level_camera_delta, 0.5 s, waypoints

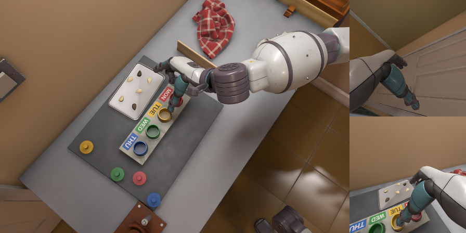R -3 763 342, -50 85 -18, -33 0 95, 85, tips 21 -13 152, 22 129 153, 9 55 93. L -265 430 -286, -85 18 49, 38 -43 82, 119, tips 21 13 152, 30 -130 154, 6 -130 154. Base. Camera 870, 4 95 31, 100 -4 0

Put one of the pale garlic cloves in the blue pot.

R467518508508504480477t501515502i500481501m500500500 L500500500 B500500500
